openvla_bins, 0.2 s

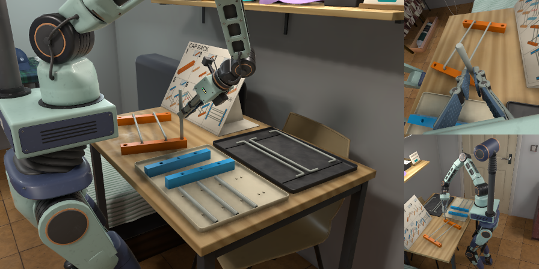R -54 -70 1170, -58 45 67, 62 -29 73, 11. Base. Camera 498, 0 -93 -37

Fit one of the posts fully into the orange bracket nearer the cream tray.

128 133 130 126 129 126 0 128 128 128
